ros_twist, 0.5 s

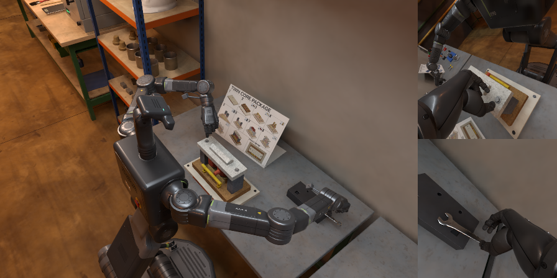R 638 -439 934, 3 -9 -100, 99 12 1, 24, tips 15 27 125, 24 66 125, 6 66 125, -10 40 66, -21 39 60. L 364 163 1099, 0 0 -100, 41 91 0, 13, tips 15 -27 125, 15 -67 126, 6 -44 74, -10 -40 66, -21 -39 59. Base. Camera -285 -828 2185, 40 60 -69, 83 -56 0

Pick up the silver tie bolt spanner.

right_twist: {linear: {x: -0.009, y: -0.005, z: -0.041}, angular: {x: 0.02, y: -0.08, z: 0.08}}
right_gripper: {position: 0.024}
right_thumb: {thumb_x: 0.000, thumb_y: 0.000, thumb_z: 0.000}
right_index: {index_x: 0.000, index_y: 0.000, index_z: 0.000}
right_middle: {middle_x: 0.000, middle_y: 0.000, middle_z: 0.000}
right_ring: {ring_x: 0.000, ring_y: 0.000, ring_z: 0.000}
right_little: {little_x: 0.000, little_y: 0.000, little_z: 0.000}
left_twist: {linear: {x: -0.001, y: -0.001, z: 0.000}, angular: {x: 0.00, y: 0.00, z: 0.00}}
left_gripper: {position: 0.013}
left_thumb: {thumb_x: 0.000, thumb_y: 0.000, thumb_z: 0.000}
left_index: {index_x: 0.000, index_y: 0.000, index_z: 0.000}
left_middle: {middle_x: 0.000, middle_y: 0.000, middle_z: 0.000}
left_ring: {ring_x: 0.000, ring_y: 0.000, ring_z: 0.000}
left_little: {little_x: 0.000, little_y: 0.000, little_z: 0.000}
cmd_vel: {linear: {x: 0.000, y: 0.000}, angular: {z: 0.000}}
